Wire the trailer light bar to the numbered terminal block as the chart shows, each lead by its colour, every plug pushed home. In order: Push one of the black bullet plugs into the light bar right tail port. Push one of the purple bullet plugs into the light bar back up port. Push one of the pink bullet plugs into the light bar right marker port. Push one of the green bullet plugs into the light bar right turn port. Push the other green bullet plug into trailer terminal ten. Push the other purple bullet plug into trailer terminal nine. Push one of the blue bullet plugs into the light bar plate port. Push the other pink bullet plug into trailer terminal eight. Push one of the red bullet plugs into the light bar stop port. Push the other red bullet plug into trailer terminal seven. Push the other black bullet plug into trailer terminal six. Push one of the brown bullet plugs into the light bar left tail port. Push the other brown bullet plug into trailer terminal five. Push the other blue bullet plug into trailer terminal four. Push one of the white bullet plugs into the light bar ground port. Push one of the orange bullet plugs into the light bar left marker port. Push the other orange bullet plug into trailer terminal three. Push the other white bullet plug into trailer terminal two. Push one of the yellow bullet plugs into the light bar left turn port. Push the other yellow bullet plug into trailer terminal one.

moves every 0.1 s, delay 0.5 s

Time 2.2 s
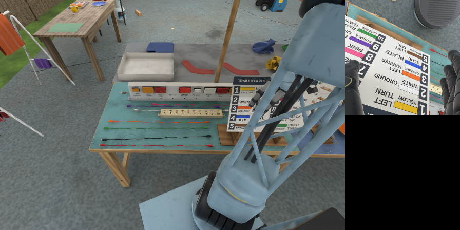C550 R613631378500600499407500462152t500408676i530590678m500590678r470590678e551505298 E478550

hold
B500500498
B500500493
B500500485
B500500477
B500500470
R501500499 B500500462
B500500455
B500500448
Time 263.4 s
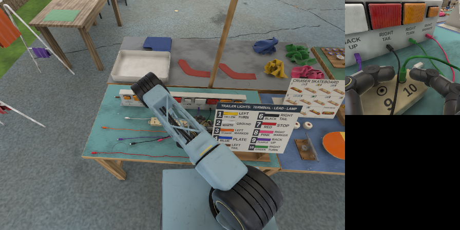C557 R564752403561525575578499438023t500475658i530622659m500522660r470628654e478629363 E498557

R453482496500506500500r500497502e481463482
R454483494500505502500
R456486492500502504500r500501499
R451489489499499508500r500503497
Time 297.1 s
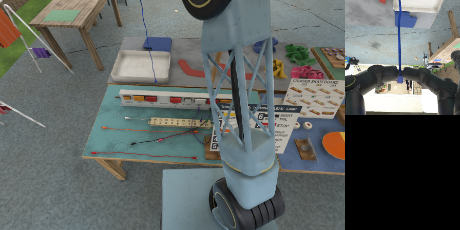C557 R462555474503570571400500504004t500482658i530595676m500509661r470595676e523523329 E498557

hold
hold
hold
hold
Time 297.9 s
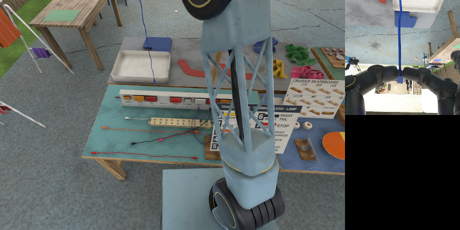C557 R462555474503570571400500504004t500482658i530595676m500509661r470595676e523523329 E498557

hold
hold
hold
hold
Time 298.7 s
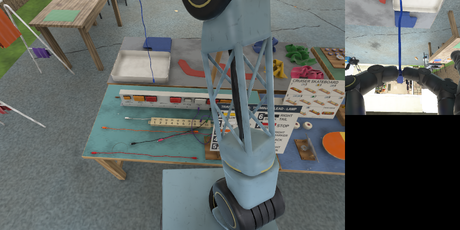C557 R462555474503570571400500504004t500482658i530595676m500509661r470595676e523523329 E498557

hold
hold
hold
R500494499
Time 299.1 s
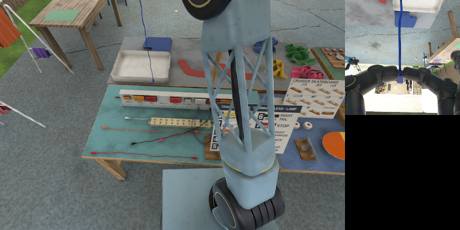C557 R462555474503570571400500504004t500482658i530595676m500509661r470595676e523523329 E498557

R500489499
R498487497499500500500
R497490495
R493492491499500500500
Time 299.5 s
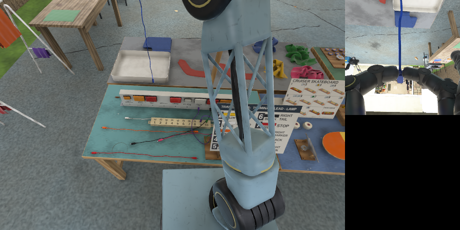C557 R462555474503570571400500504004t500482658i530595676m500509661r470595676e523523329 E498557

R490493486499500500500
R485493480498500500500
R481494475497500500500
R476496470496500500500
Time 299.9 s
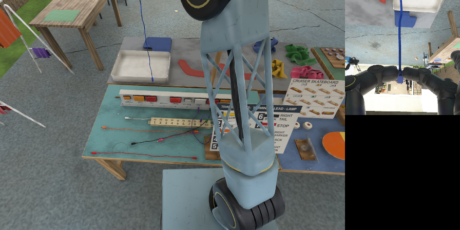C557 R461551473503571571400500504004t500482658i530595676m500509661r470595676e522524329 E498557

R472497464495500500500
R467498457495500500500
R463498453494500500500t500506497m500490495
R460499449494500500500t500507496m500489493
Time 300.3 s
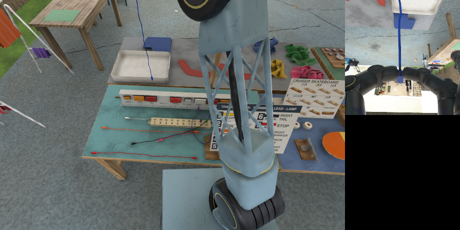C557 R456548467503572569400500504004t500482658i530595676m500509661r470595676e521523327 E498557

R458501446493501501500t500508495m500487492
R456504444492501500500t500509495m500486491
R455506442492500500500t500510494m500484490
R455512443492500500500
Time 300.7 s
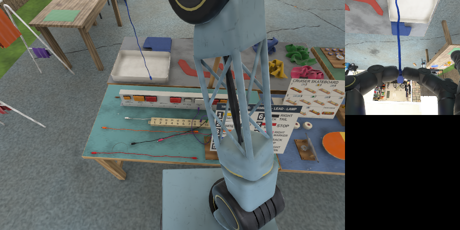C557 R445547452502576565400500504004t500482658i530595676m500509661r470595676e517521322 E498557

R456517445493500500500t500509495i500499501m500486491
R459521448493500500500t500510494m500485490e485504493
R461524451493500500500t500509495m500486491
R466527456494500501500t500510494m500484490
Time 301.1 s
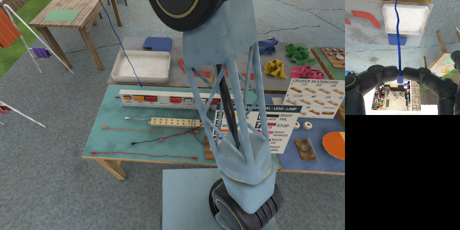C557 R428548430503582558400500505004t500482658i530595676m500509661r470595676e511520316 E498557

R469529460495500501500
R474531466496500500500t500509495m500485491
R478534472496500500500m500487492
R484533479496500500500m500485491
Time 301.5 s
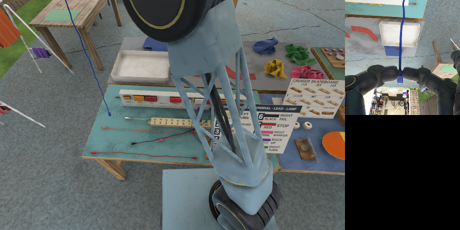C557 R411555408502586550400500504004t500482658i530594676m500509661r470595676e505521312 E498557

R488528484t500508495m500487491
R492524488498500501500t500509495m500485491
R495525492m500487491
R497527496t500506497i500499500m500491495r500499500
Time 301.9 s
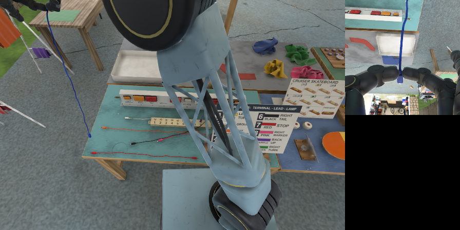C557 R399567392502589545400500505004t500482658i530594677m500509661r470595676e499522309 E498557

R499528499t500505497m500492495
R500530500i500501500
R501534500499499500500m500491495r500501500
R505546501496498497500m500492495
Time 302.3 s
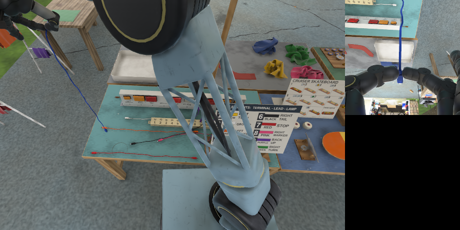C557 R394579386502591542400500505004t500482658i530594677m500509661r470595676e497522308 E498557

R511556502492497496500
R523559505488494499500e511501514
R537554507485492503500t500506497m500490494e524492509
R549547507484491509500t500507496m500488493e532485501
